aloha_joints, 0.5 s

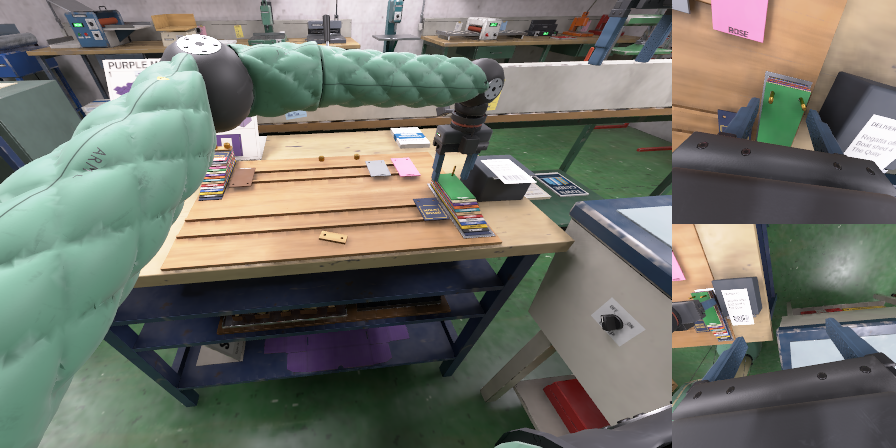R joints 0 113 14 92 114 -102 7, 599 -719 308, 0 0 -100, 0 -100 0, 110. L joints 105 -16 -97 71 107 -84 78, 644 -447 57, 0 0 -100, -13 -99 0, 66. Torso joints 471. Camera 142 -29 399, 74 -18 -65, -24 -97 -1
[1.836, -0.285, -1.688, 1.240, 1.867, -1.467, 1.362, 0.60, 0.007, 1.973, 0.249, 1.600, 1.985, -1.788, 0.126, 1.00, 0.471]

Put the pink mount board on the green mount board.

[1.853, -0.269, -1.675, 1.146, 1.886, -1.512, 1.259, 0.60, 0.005, 1.973, 0.249, 1.600, 1.985, -1.787, 0.126, 1.00, 0.472]
